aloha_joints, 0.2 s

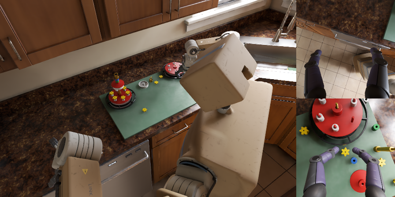R joints 112 79 -121 112 -77 -28 -94, 351 -571 66, 28 -39 -88, -81 -58 0, 35, tips 0 -26 146, 0 26 147. L joints 156 56 -126 120 -73 18 -129, 408 350 294, 46 -8 -88, -17 -98 0, 126, tips 0 75 146, 0 -74 147. Torso joints 566. Base. Camera 4 473 917, 37 -61 -70, -87 -49 -4
[2.716, 0.981, -2.192, 2.092, -1.273, 0.308, -2.244, 1.00, 0.000, 0.075, 0.146, 0.000, -0.074, 0.147, 1.957, 1.377, -2.114, 1.963, -1.352, -0.497, -1.635, 0.28, 0.000, -0.026, 0.146, 0.000, 0.026, 0.147, 0.566, 0.000, 0.000, 0.000]

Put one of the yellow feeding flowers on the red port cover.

[2.718, 0.983, -2.191, 2.095, -1.274, 0.308, -2.243, 1.00, 0.000, 0.075, 0.146, 0.000, -0.074, 0.147, 1.939, 1.351, -2.169, 1.968, -1.305, -0.514, -1.588, 0.28, 0.000, -0.026, 0.146, 0.000, 0.026, 0.147, 0.566, 0.000, 0.000, 0.000]
